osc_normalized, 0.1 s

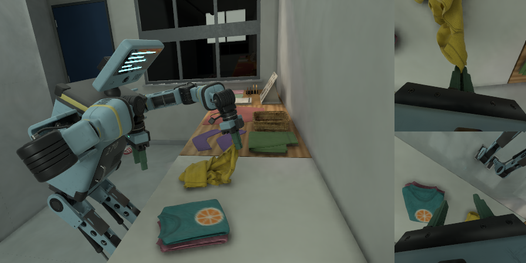R 330 -222 186, 1 0 -100, -71 70 -1, 60. L 663 20 158, 27 -9 -96, 43 90 4, 4. Base. Camera 724 -956 556, -22 92 -31, 97 21 -7

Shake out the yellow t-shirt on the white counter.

[0.029, 0.068, -0.006, -0.005, -0.005, -0.063, -0.09, 0.016, 0.071, 0.016, -0.010, -0.008, 0.088, 0.98, 0.000, 0.000, 0.000]
